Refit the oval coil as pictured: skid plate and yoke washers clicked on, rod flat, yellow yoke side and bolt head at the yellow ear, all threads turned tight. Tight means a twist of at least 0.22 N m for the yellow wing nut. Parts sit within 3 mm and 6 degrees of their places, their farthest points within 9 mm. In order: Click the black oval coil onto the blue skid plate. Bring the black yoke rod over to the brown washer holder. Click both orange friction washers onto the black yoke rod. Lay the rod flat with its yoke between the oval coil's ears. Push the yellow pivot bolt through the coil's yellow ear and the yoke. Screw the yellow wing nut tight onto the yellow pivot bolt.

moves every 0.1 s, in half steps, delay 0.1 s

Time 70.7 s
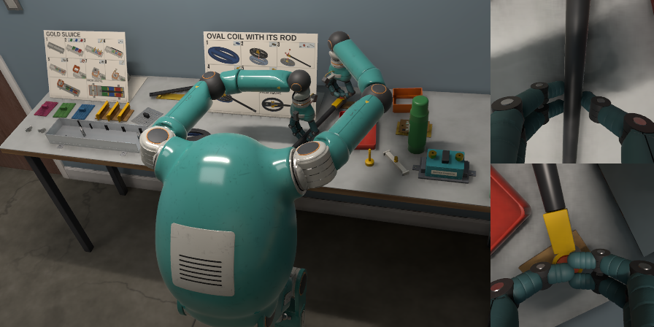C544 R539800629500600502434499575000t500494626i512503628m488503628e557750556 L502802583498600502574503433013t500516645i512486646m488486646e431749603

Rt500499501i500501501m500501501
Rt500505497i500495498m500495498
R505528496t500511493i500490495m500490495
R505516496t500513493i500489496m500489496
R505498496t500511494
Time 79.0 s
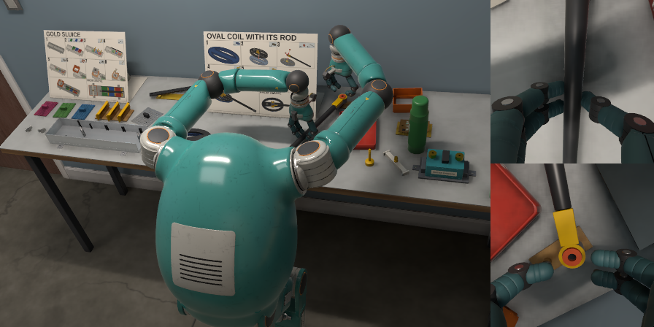C544 R540794628500600500434500575036t500473629i512526630m488526631e557746556 L502801584500600505572503431013t500516645i512486646m488486645e429749604

hold
hold
R501504502t500506500i500495500m500495499
R503506501
Rm500495500
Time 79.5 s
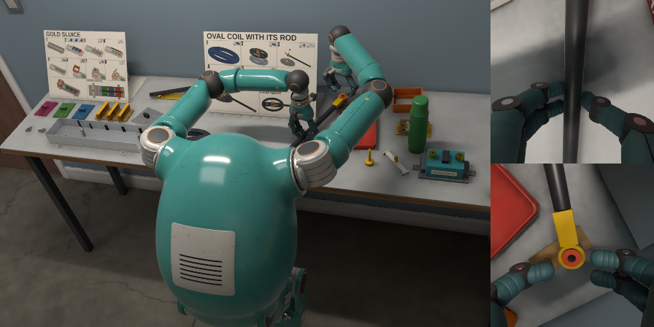C544 R540795628500600500434500575029t500477630i512523630m488523630e557747556 L502801584500600505572503431013t500516645i512486646m488486645e430748604

Ri500495500m500495500
Rt500501500i500495500m500495500
Rt500502500m500495500
R500504500t500503500i500495500m500495500
